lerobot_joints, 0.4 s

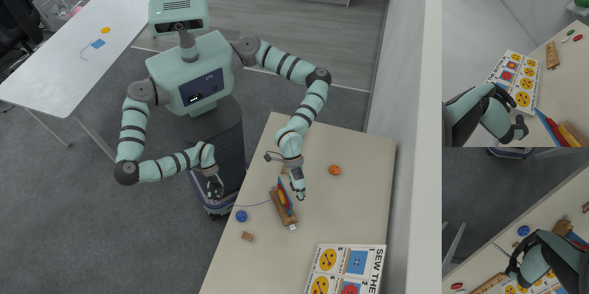R joints 81 49 -98 127 58 -103 17, 459 -161 134, 78 -55 -28, 14 60 -79, 0, tips 15 32 90, 16 44 92, 5 37 53. L joints 80 48 -69 95 66 -74 84, 610 102 223, 17 -3 -98, -97 16 -17, 10, tips 15 -24 91, 15 -55 92, 5 -37 62. Torso joints 280. Base. Camera 878 -208 1149, -52 15 -84, 45 89 -12
{"right_j1.pos": 81.3, "right_j2.pos": 49.0, "right_j3.pos": -97.6, "right_j4.pos": 126.5, "right_j5.pos": 57.5, "right_j6.pos": -102.6, "right_j7.pos": 17.3, "right_grip.pos": 0, "right_thumb_x.pos": 15.1, "right_thumb_y.pos": 32.0, "right_thumb_z.pos": 89.9, "right_index_x.pos": 16.1, "right_index_y.pos": 43.9, "right_index_z.pos": 91.7, "right_middle_x.pos": 5.4, "right_middle_y.pos": 37.4, "right_middle_z.pos": 53.4, "left_j1.pos": 79.5, "left_j2.pos": 48.5, "left_j3.pos": -68.7, "left_j4.pos": 94.8, "left_j5.pos": 65.7, "left_j6.pos": -73.6, "left_j7.pos": 83.7, "left_grip.pos": 12, "left_thumb_x.pos": 14.9, "left_thumb_y.pos": -23.8, "left_thumb_z.pos": 90.6, "left_index_x.pos": 14.5, "left_index_y.pos": -54.9, "left_index_z.pos": 92.1, "left_middle_x.pos": 5.5, "left_middle_y.pos": -36.9, "left_middle_z.pos": 62.1, "t1.pos": 279.5, "forward.pos": 0.0, "left.pos": 0.0, "turn_left.pos": 0.0}

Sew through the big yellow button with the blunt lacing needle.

{"right_j1.pos": 78.4, "right_j2.pos": 49.7, "right_j3.pos": -91.6, "right_j4.pos": 124.7, "right_j5.pos": 51.0, "right_j6.pos": -96.0, "right_j7.pos": 25.2, "right_grip.pos": 0, "right_thumb_x.pos": 15.7, "right_thumb_y.pos": 37.1, "right_thumb_z.pos": 87.0, "right_index_x.pos": 16.9, "right_index_y.pos": 39.1, "right_index_z.pos": 88.8, "right_middle_x.pos": 5.4, "right_middle_y.pos": 37.4, "right_middle_z.pos": 53.3, "left_j1.pos": 79.5, "left_j2.pos": 48.5, "left_j3.pos": -68.7, "left_j4.pos": 94.8, "left_j5.pos": 65.7, "left_j6.pos": -73.7, "left_j7.pos": 83.7, "left_grip.pos": 12, "left_thumb_x.pos": 14.7, "left_thumb_y.pos": -23.7, "left_thumb_z.pos": 90.6, "left_index_x.pos": 14.5, "left_index_y.pos": -54.9, "left_index_z.pos": 92.2, "left_middle_x.pos": 5.5, "left_middle_y.pos": -36.6, "left_middle_z.pos": 61.6, "t1.pos": 279.5, "forward.pos": 0.0, "left.pos": 0.0, "turn_left.pos": 0.0}
